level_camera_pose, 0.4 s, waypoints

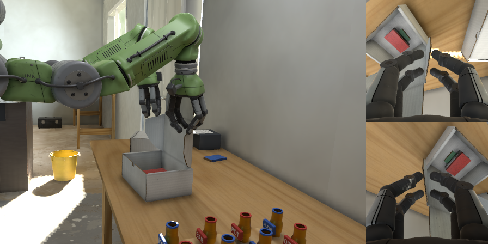R 20 160 850, 8 98 16, -90 0 44, 11, tips 18 -14 147, 18 13 147, -18 13 146, -18 -14 146. L -97 157 1067, 18 98 -3, 12 0 99, 12, tips 19 15 147, 18 -13 146, -18 -14 146, -18 13 146. Base. Camera 372, 1 17 99, 100 -6 0
R505540462508598516410500544011t500500500i500500500m500500500r500500500 L476539517518598497512500599012t500500500i500500500m500500500r500500500 B500500500

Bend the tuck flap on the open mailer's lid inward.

R508523462499599512400499501000t500510499i500491499m500491500r500509500 L476535524515598489554501584020t500504500i500495501m500496501r500505501
